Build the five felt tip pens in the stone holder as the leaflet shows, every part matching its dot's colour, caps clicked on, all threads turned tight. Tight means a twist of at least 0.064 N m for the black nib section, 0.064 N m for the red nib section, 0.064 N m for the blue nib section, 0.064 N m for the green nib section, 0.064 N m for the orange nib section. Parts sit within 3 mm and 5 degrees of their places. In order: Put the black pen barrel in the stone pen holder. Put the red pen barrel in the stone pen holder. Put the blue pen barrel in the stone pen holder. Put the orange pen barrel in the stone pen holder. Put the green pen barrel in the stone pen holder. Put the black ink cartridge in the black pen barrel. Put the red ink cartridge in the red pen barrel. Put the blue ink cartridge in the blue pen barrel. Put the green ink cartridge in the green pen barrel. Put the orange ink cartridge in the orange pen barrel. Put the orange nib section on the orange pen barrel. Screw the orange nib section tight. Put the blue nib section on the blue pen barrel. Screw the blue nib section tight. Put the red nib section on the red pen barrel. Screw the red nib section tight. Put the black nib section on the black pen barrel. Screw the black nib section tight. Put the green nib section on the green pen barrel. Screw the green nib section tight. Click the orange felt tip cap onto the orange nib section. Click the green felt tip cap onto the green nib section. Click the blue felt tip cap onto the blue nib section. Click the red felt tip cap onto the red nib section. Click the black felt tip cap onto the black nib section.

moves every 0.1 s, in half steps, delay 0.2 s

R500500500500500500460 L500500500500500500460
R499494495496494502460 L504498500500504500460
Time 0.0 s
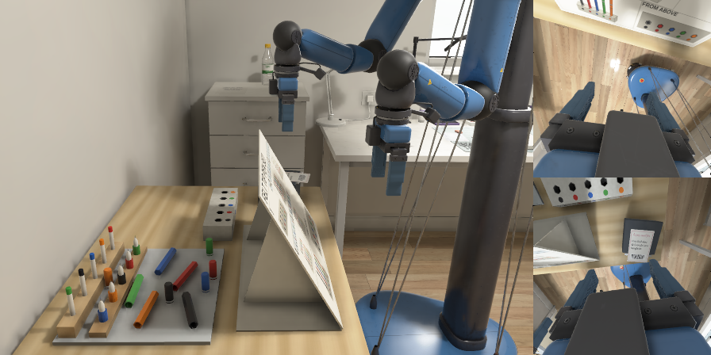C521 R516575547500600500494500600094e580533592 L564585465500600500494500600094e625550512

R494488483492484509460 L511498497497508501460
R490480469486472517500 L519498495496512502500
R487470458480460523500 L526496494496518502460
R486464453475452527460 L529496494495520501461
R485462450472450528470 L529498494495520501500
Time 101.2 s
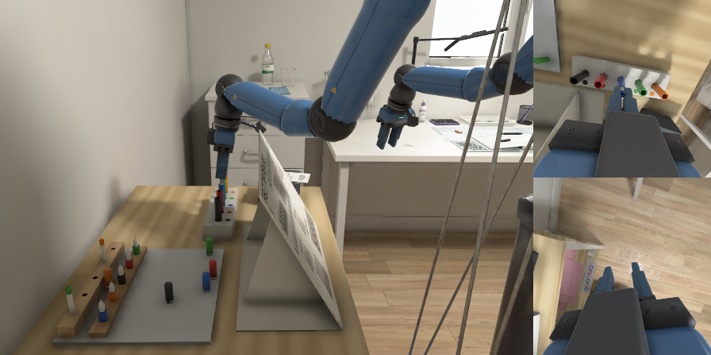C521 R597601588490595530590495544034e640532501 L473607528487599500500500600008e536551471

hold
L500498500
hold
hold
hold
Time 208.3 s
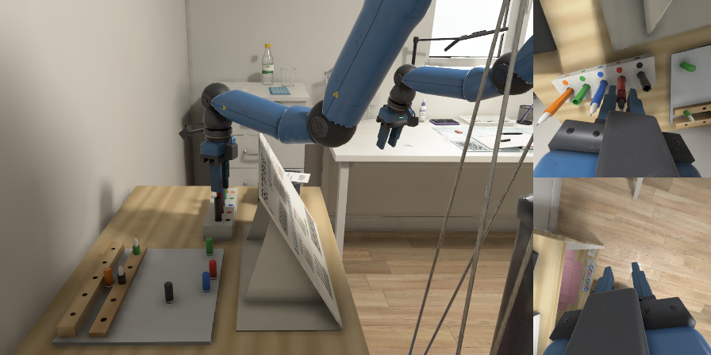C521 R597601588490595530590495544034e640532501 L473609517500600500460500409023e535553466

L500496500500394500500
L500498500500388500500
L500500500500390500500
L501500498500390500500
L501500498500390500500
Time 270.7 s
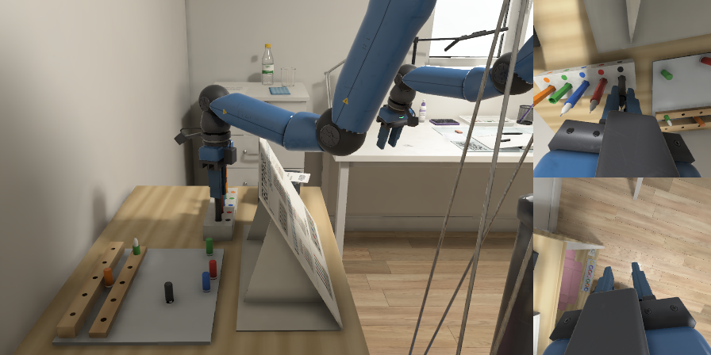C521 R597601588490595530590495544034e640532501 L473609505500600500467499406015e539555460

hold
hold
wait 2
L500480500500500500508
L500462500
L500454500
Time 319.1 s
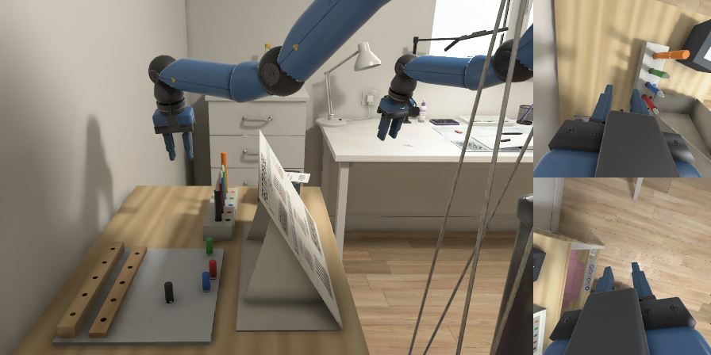C521 R596594588490595530590495544034e641525501 L447593529507598521600493500034e512529474

B496458538
B496459537
L507494500 B497469528
B498484516
hold
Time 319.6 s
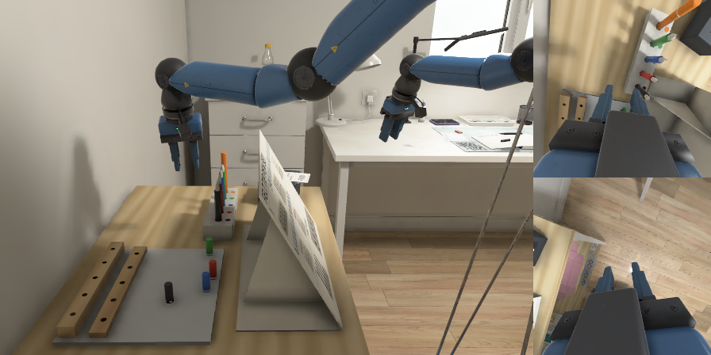C521 R597593582486595529584495554034e649525501 L456591506504598522599494511034e524529461

hold
hold
hold
hold
hold
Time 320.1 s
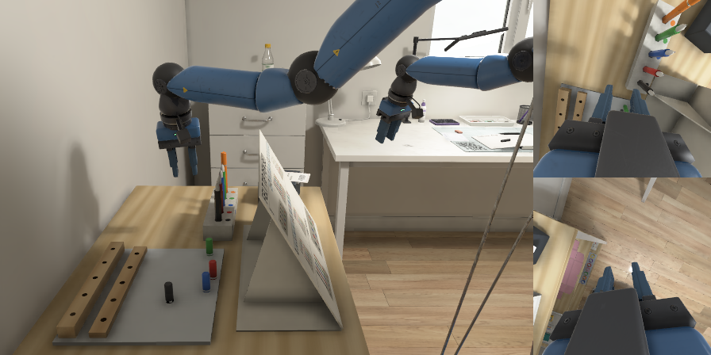C521 R593594582487595529583495556034e650525502 L454594503504598522599493513034e527529458

hold
R497502501
hold
L496504499500500500503 B500500500
L503506492500506500500
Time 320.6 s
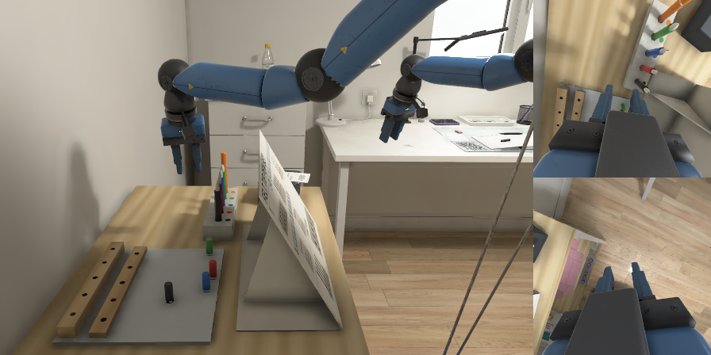C521 R596594582486595529583495556034e651525502 L456592504504598522599493513034e527529458

L513510485502516501500
L519522472503528502500
L523536460504538501503
L526548452504548501500
L528556446504554501500
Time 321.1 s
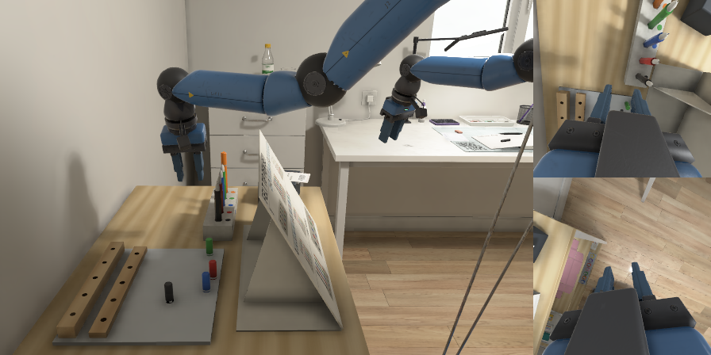C521 R596594582486595529583495556034e651525502 L460598498507597523600494493037e529532455

L531560441506556502500
L531556441506558502500
L532552447505552503500
L525546457505544503500
L519540469503534502500
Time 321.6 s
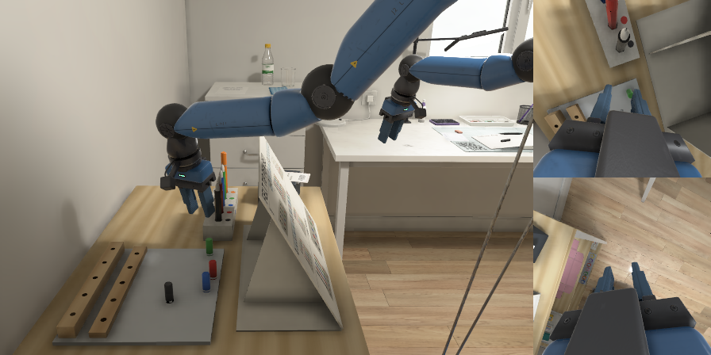C521 R596594582486595529583495556034e651525502 L467612484517596521585497447037e531535450

L510534482503520502500
L503522492502508501500
hold
hold
L503498499
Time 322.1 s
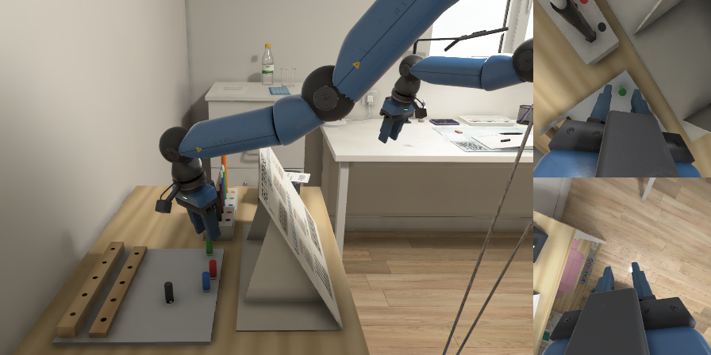C521 R596594582486595529583495556034e651525502 L470621478520596520572500430037e530535447

hold
hold
L501510498
L504524498499500502500
L503530499
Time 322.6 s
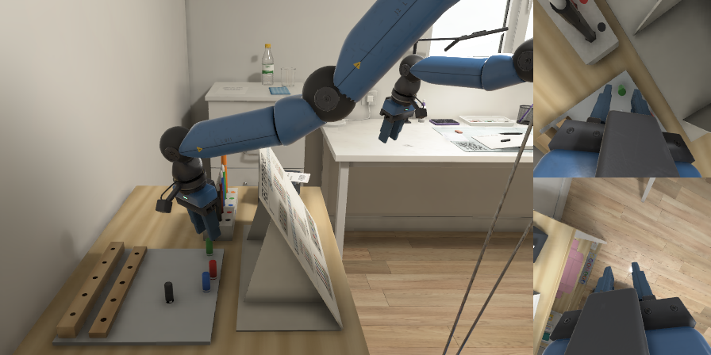C521 R596594582486595529583495556034e651525502 L470621478520596520572500430037e531535447

L502528501
L500518500
hold
hold
L501498498500500500463
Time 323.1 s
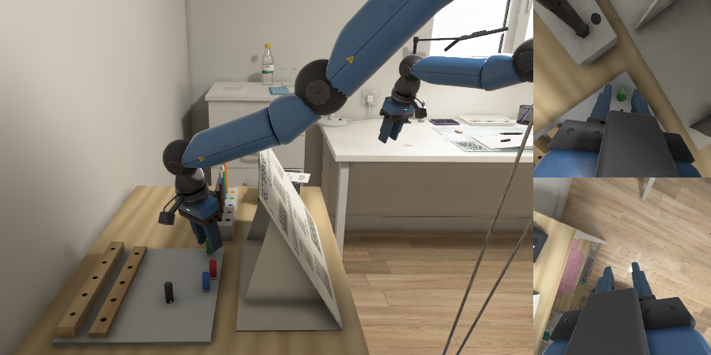C521 R596594582486595529583495556034e651525502 L471628478519596520572500430037e528533448

hold
L500500500
hold
hold
hold
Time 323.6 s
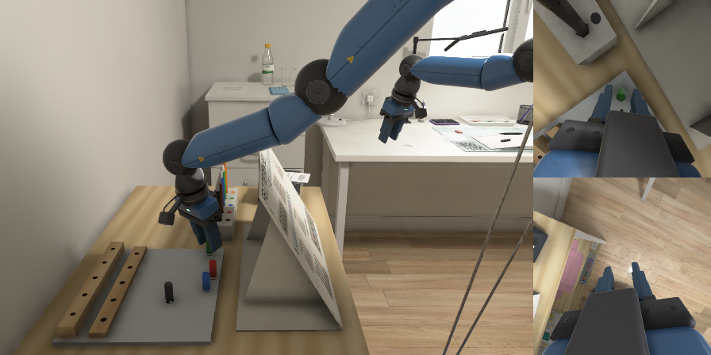C521 R596594582486595529583495556034e651525502 L471628477519596520572500430028e527532448

hold
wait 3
L498500499
hold
hold
L500484500
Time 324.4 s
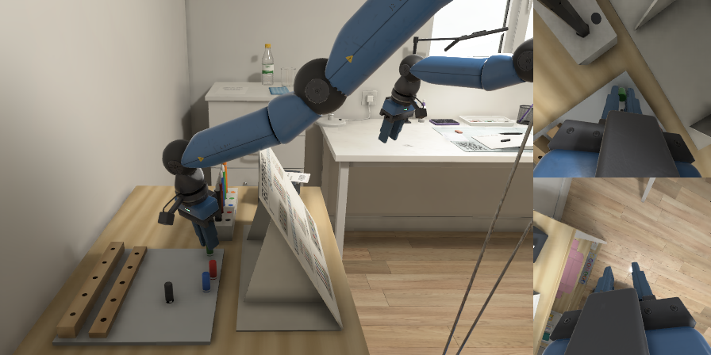C521 R596594582486595529583495556034e651525502 L471628477519596520572500430015e527532448

L500466500
L501454503
L500448507500498500500
L493438524497492501500
L484430545496484499500
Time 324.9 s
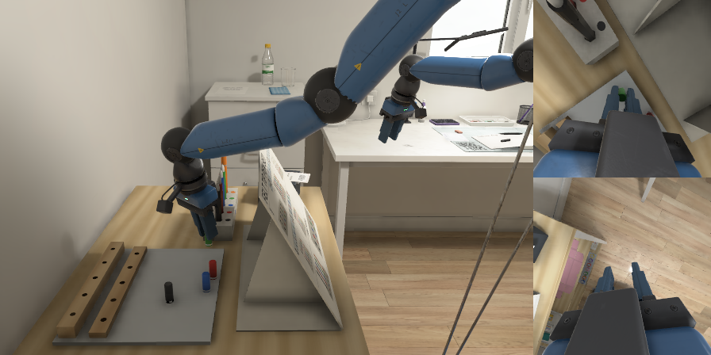C521 R596594582486595529583495556034e651525502 L470619478518596520572500431015e533537447

L481430560496478502500
L480434571496474502500
L484436576497472501500
L490436578499472502500
L499442582501470503500
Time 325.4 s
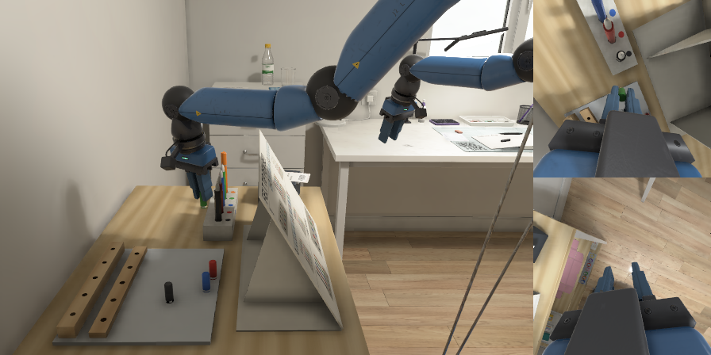C521 R596594582486595529583495556034e651525502 L466600495513597519585499448015e532534454

L504448586501470503500
L511460590502468501500
L514472595503466499500
L520484597503466499500
L524490595506468499500
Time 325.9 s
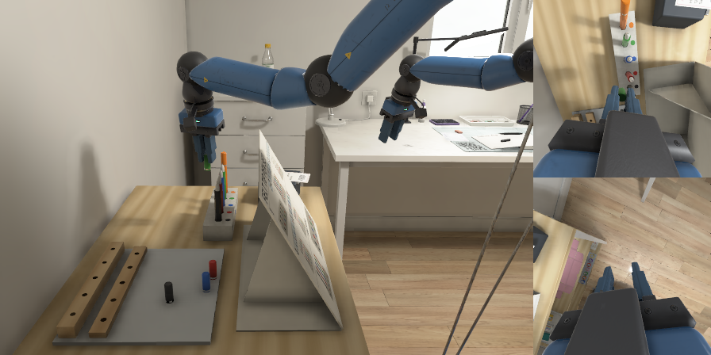C521 R596594582486595529583495556034e651525502 L467588517506597522596501473015e532532462

L523500582507472500500
L520510565506478499500
L513518541503486499500
L505522518
L501516503502498501500
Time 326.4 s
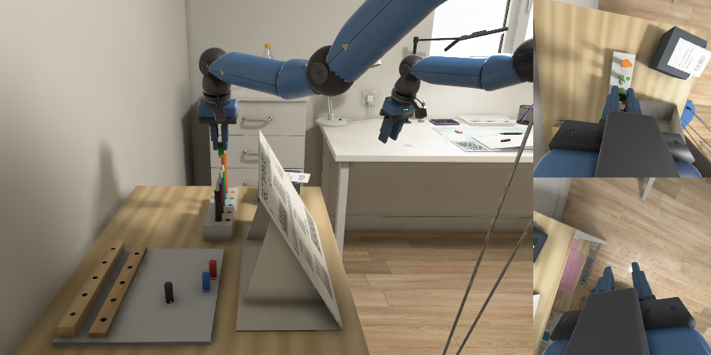C521 R596594582486595529583495556034e651525502 L473588539500596526600500498015e535528472

L500504500
hold
hold
hold
L501510498
L501518498
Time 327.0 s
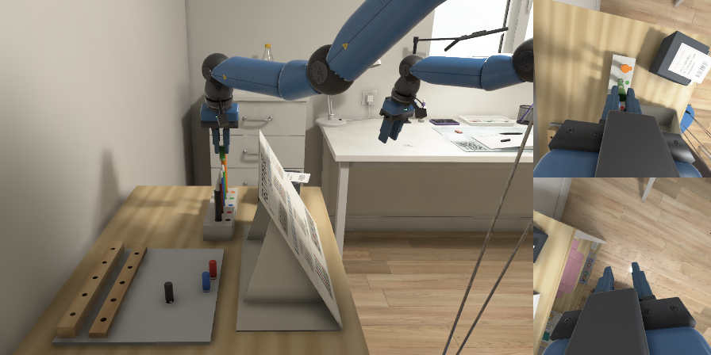C521 R596594582486595529583495556034e651525502 L473591540499596527600501500015e535528474

L498520499
L498520499
L501522498
L501522498
L500518500
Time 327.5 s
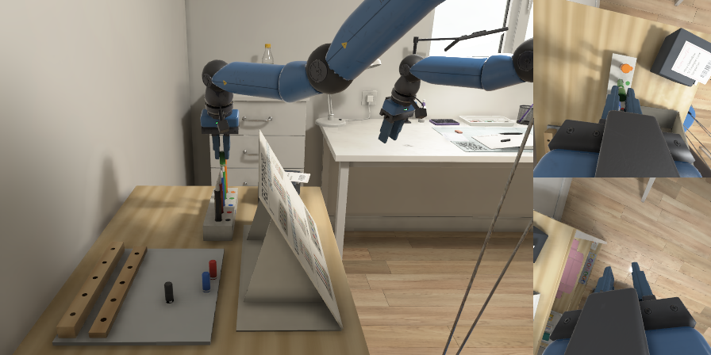C521 R596594582486595529583495556034e651525502 L473596540499596527600501500015e534527474

L500512500
L501512498
L501516498
L501518498
L503514499
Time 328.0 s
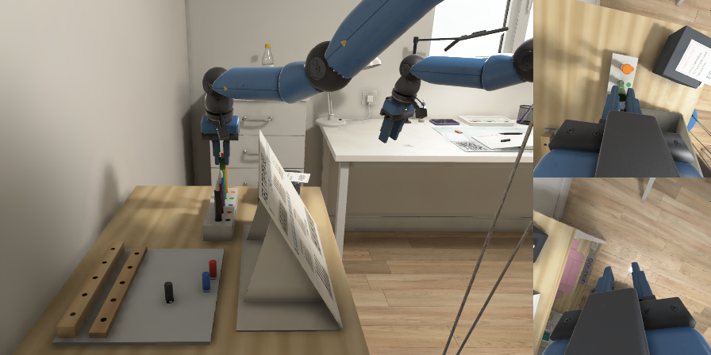C521 R596594582486595529583495556034e651525502 L473599540499596528600501500015e534526474

L504508498
L504502498499500497512
L501500498
hold
L503500499498500499500
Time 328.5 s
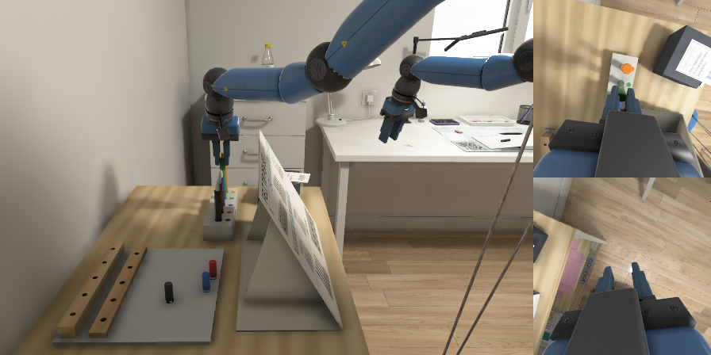C521 R596594582486595529583495556034e651525502 L473599540499596528600501500015e534527474

hold
hold
hold
hold
L500480500500500500509
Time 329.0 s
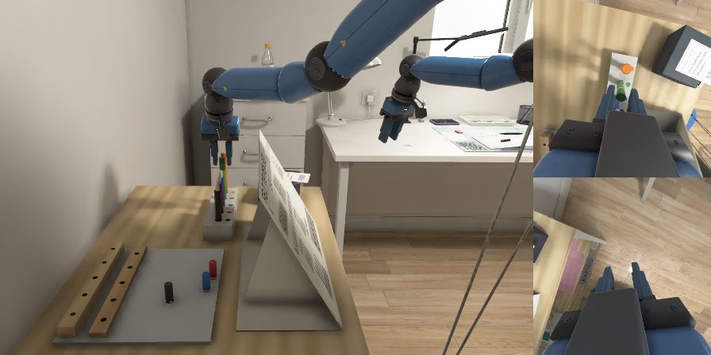C521 R596594582486595529583495556034e651525502 L473599540500596527600500500027e534526474

L501462498
L501458496
L500462490500502500500
L497478469498508499500
L496496443497512498500
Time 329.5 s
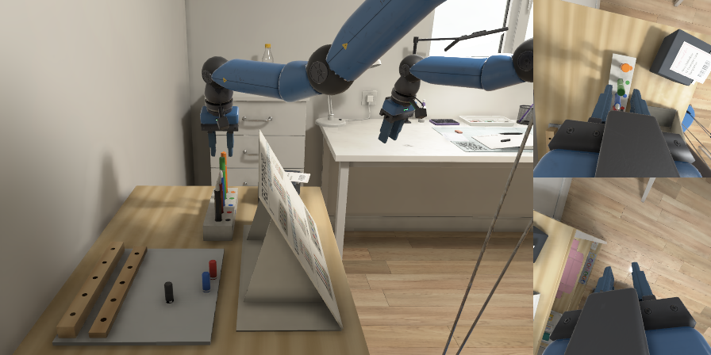C521 R596594582486595529583495556034e651525502 L473591539500596527600501499036e535528473

L493510419497518498500
L492520402498522496500
L495522395498522496500
L496524393497524498500
L498526394499524497500
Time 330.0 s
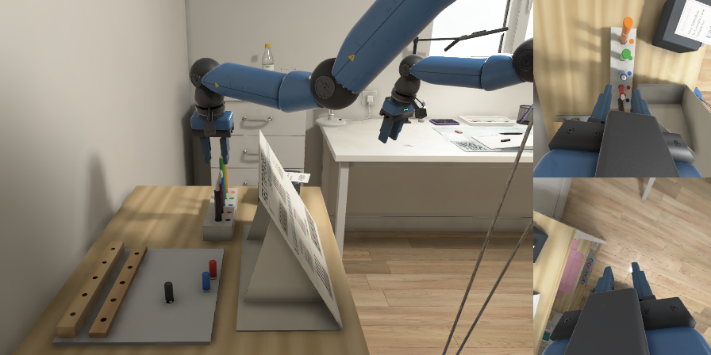C521 R596594582486595529583495556034e651525502 L471593517506597524598498482036e536535461

L498524394499524497500
L498526394499524497500
L497528396501524496500
L499530397502524494500
L499528397503524495500
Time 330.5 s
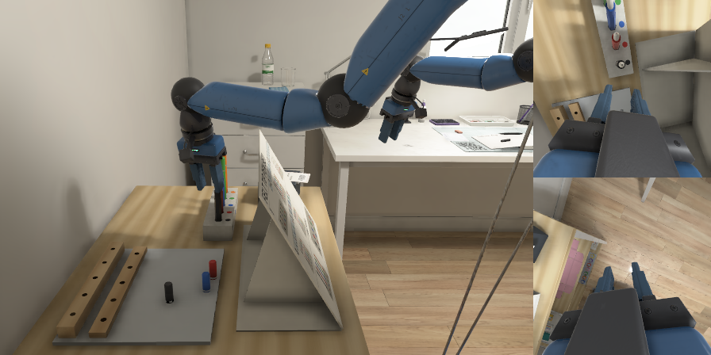C521 R596594582486595529583495556034e651525502 L471600490513597522592496462036e538539451

L501530396506524495500
L506530397508522496500
L507530398509522497500
L511532400512522496500
L513536411511520498500
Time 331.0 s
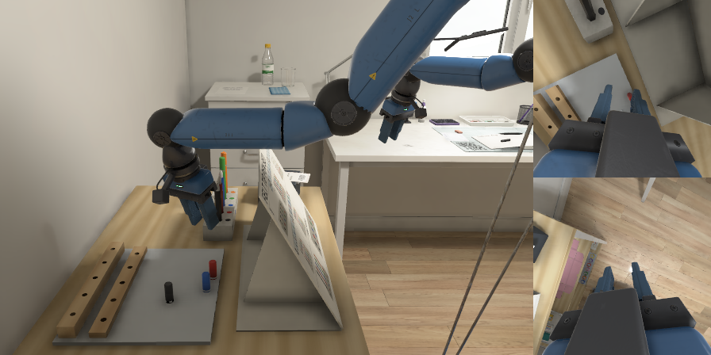C521 R596594582486595529583495556034e651525502 L471608461523594524581495442036e536540440

L511542428510516500500
L508540454507512500500
L502530480
L502516494
hold
